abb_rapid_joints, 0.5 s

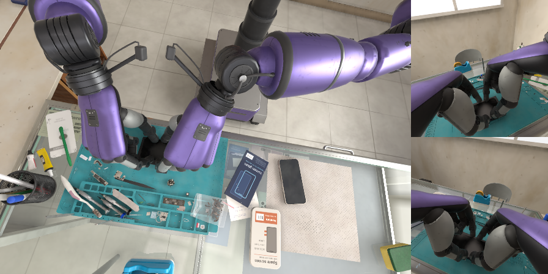R joints 42 45 -30 97 58 -69 38, 843 -362 821, -6 42 -90, 100 -1 -8, 24, tips 26 47 218, 27 115 219, 11 79 109, -17 75 98, -39 73 89. L joints 78 -6 -85 67 39 -59 90, 840 -321 822, -1 -42 -91, -100 2 1, 28, tips 28 -44 217, 27 -121 219, 11 -77 121, -17 -72 106, -37 -70 97. Torso joints 404. Camera 973 -232 1423, -32 6 -95, -15 98 11
T_ROB_R: MoveAbsJ [42.2,44.6,-30.2,97.4,58.1,-68.6,38.1], vmax, fine, tool0;
T_ROB_R: g_MoveTo 24.1;
T_ROB_R: Set_thumb [25.6,46.6,217.9];
T_ROB_R: Set_index [26.7,114.7,219.3];
T_ROB_R: Set_middle [11.5,79.0,109.1];
T_ROB_R: Set_ring [-17.3,74.8,98.0];
T_ROB_R: Set_little [-38.8,73.2,88.6];
T_ROB_L: MoveAbsJ [77.9,-6.4,-85.4,67.5,39.2,-59.2,90.1], vmax, fine, tool0;
T_ROB_L: g_MoveTo 28.2;
T_ROB_L: Set_thumb [27.6,-44.3,216.7];
T_ROB_L: Set_index [27.0,-121.0,218.6];
T_ROB_L: Set_middle [10.9,-76.6,120.6];
T_ROB_L: Set_ring [-17.3,-72.2,106.0];
T_ROB_L: Set_little [-37.3,-69.6,96.5];
Set_torso [404.3];

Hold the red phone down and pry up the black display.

T_ROB_R: MoveAbsJ [42.6,44.4,-30.4,97.0,58.4,-69.1,38.1], vmax, fine, tool0;
T_ROB_R: g_MoveTo 8.9;
T_ROB_R: Set_thumb [27.9,72.4,211.0];
T_ROB_R: Set_index [29.9,89.6,211.8];
T_ROB_R: Set_middle [11.5,79.0,110.1];
T_ROB_R: Set_ring [-17.5,75.2,97.7];
T_ROB_R: Set_little [-37.7,72.4,89.0];
T_ROB_L: MoveAbsJ [77.8,-6.3,-85.6,67.6,38.5,-59.2,90.5], vmax, fine, tool0;
T_ROB_L: g_MoveTo 50.3;
T_ROB_L: Set_thumb [26.0,-28.4,216.9];
T_ROB_L: Set_index [26.6,-134.5,219.1];
T_ROB_L: Set_middle [10.9,-76.0,130.1];
T_ROB_L: Set_ring [-17.4,-70.7,115.8];
T_ROB_L: Set_little [-37.3,-68.6,103.5];
